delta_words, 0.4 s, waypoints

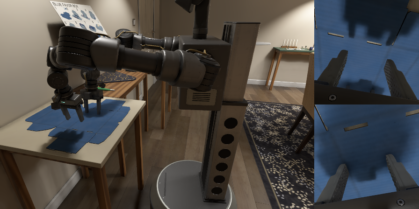R -350 463 886, -4 99 -17, 97 0 -23, 62. L -373 413 726, 5 98 20, -97 0 24, 60. Base. Camera 1242, 0 43 90, 100 -1 0

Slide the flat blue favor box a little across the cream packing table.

R right 2 down 8 near 1 tipleft 1 L right 1 up 1 tipaway 0 B500500500
